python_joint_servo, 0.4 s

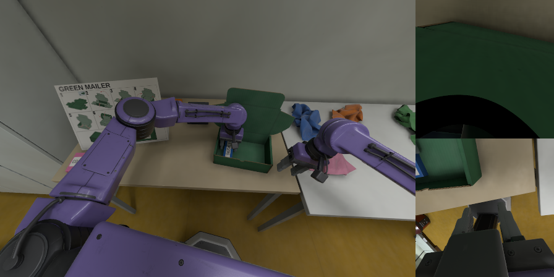R joints 83 67 99 121 -52 -99 81, 431 -203 127, -1 24 -97, 3 -97 -24, 44. L joints 95 10 67 71 -53 -84 84, 553 15 25, 0 0 -100, 3 -100 0, 56. Torso joints 707. Base. Head 13 52. Camera 124 17 617, 60 14 -78, 23 -97 0
right.servo_j([1.451, 1.175, 1.721, 2.105, -0.906, -1.733, 1.417])
right.gripper.move(0.044)
left.servo_j([1.664, 0.168, 1.162, 1.237, -0.923, -1.468, 1.468])
left.gripper.move(0.056)
torso.move(0.707)
base.move(0.000, 0.000, 0.000)
head.move(0.233, 0.901)

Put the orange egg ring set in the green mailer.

right.servo_j([1.451, 1.173, 1.720, 2.105, -0.907, -1.733, 1.418])
left.servo_j([1.808, 0.265, 1.224, 1.363, -0.798, -1.626, 1.470])
left.gripper.move(0.094)
